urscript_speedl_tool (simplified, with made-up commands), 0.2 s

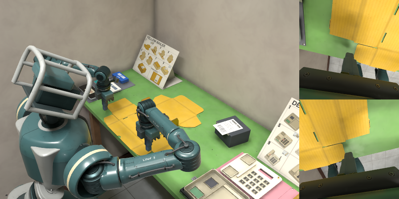R -7 944 985, 4 100 -6, 60 -7 -80, 0. L -232 946 1285, -4 100 5, 59 7 -80, 0. Base. Camera 1816, 0 57 82, 100 0 0

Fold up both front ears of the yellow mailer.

right: speedl(in_tool([0.005, -0.006, 0.128, 0.00, 0.00, 0.00]), a=5)
right: rq_move(254)
left: speedl(in_tool([0.001, 0.017, 0.127, 0.01, -0.01, 0.00]), a=5)
left: rq_move(255)
set_base([0.000, 0.000, 0.00])
